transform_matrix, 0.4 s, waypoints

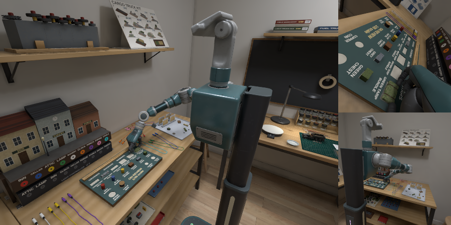R 518 7 20, 0 0 -100, 1 100 0, 24, tips 16 20 106, 17 73 108, 7 45 64, -10 43 57, -22 42 52. Base. Camera -118 651 680, 48 -78 -40, -85 -53 2
matrix: -1.000 0.006 0.002 0.518 0.006 1.000 0.000 0.007 -0.002 0.000 -1.000 0.020; gripper: 0.024; thumb: 0.016 0.020 0.106; index: 0.017 0.073 0.108; middle: 0.007 0.045 0.064; ring: -0.010 0.043 0.057; little: -0.022 0.042 0.052
base: 0.000 0.000 0.000

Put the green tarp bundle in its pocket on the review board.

matrix: -1.000 0.006 0.001 0.518 0.006 1.000 0.000 0.007 -0.001 0.000 -1.000 0.019; thumb: 0.016 0.019 0.106; index: 0.017 0.074 0.108; ring: -0.011 0.042 0.056; little: -0.021 0.041 0.052
